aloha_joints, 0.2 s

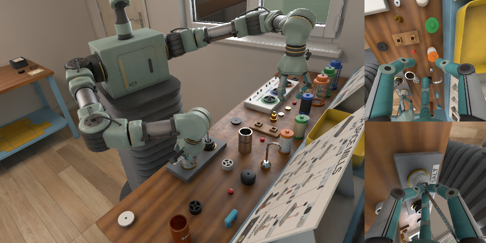R joints 82 13 -88 79 -111 118 42, 436 -7 75, -46 8 -88, -85 23 47, 8, tips 0 -10 146, 11 7 147, -11 7 147. L joints 107 48 -97 77 -122 122 22, 554 367 230, -1 0 -100, 81 59 0, 49, tips 0 32 147, 28 -16 147, -28 -16 147. Torso joints 325. Base. Camera 1023 -326 680, -73 39 -56, 54 84 -11
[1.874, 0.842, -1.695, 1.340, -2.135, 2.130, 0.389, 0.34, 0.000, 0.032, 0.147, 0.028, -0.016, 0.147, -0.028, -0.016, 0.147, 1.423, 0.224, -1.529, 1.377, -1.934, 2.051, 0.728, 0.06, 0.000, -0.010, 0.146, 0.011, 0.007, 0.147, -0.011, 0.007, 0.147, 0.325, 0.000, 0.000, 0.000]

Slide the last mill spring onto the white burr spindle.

[1.799, 0.791, -1.642, 1.412, -2.095, 2.107, 0.500, 0.35, 0.000, 0.033, 0.147, 0.028, -0.017, 0.147, -0.029, -0.017, 0.147, 1.426, 0.225, -1.529, 1.375, -1.931, 2.055, 0.724, 0.08, 0.000, -0.012, 0.146, 0.013, 0.008, 0.147, -0.013, 0.008, 0.147, 0.325, 0.000, 0.000, 0.000]
